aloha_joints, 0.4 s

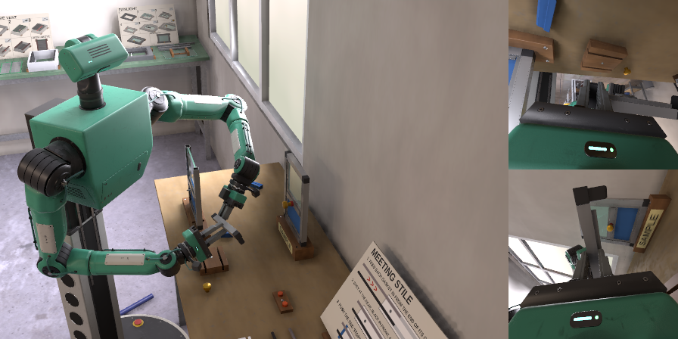R joints -18 -7 -25 106 -75 37 -34, 422 111 163, 53 79 31, 36 13 -93, 19. L joints 47 64 -73 123 98 -60 94, 378 185 130, -23 -59 -78, 78 -59 22, 14. Torso joints 776. Base. Camera 1169 -1200 1253, -37 78 -50, 91 42 -1
[0.822, 1.126, -1.278, 2.141, 1.712, -1.055, 1.644, 0.13, -0.310, -0.119, -0.430, 1.850, -1.317, 0.654, -0.600, 0.17, 0.776, 0.000, 0.000, 0.000]

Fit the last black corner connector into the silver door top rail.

[0.818, 1.130, -1.278, 2.143, 1.714, -1.053, 1.639, 0.26, -0.310, -0.118, -0.433, 1.849, -1.320, 0.655, -0.600, 0.00, 0.776, 0.000, 0.000, 0.000]
